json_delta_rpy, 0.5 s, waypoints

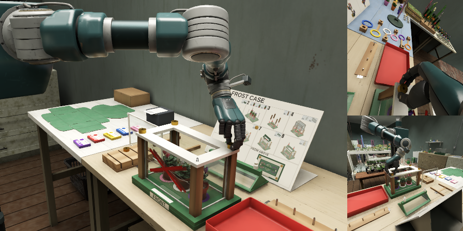R 536 -305 212, 0 0 -100, -34 -94 0, 18, tips 15 30 124, 24 63 126, 6 63 125, -10 42 56, -22 42 51. Base. Camera -129 -849 565, 60 74 -30, 78 -63 1

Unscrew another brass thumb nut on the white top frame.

{"arm": {"position": {"x": 0.3, "y": -2.8, "z": 0.0}, "rotation": {"roll": -0.2, "pitch": 0.1, "yaw": 65.3}, "grip": 0.04, "thumb": {"thumb_x": 0.2, "thumb_y": 10.4, "thumb_z": -2.9}, "index": {"index_x": -1.4, "index_y": -7.6, "index_z": -2.2}, "middle": {"middle_x": 0.0, "middle_y": -3.2, "middle_z": -1.3}, "ring": {"ring_x": -0.1, "ring_y": -0.2, "ring_z": 0.2}, "little": {"little_x": 0.2, "little_y": 0.4, "little_z": -0.4}}, "base": {"forward": -0.2, "left": -0.8, "turn_left": 0.0}}
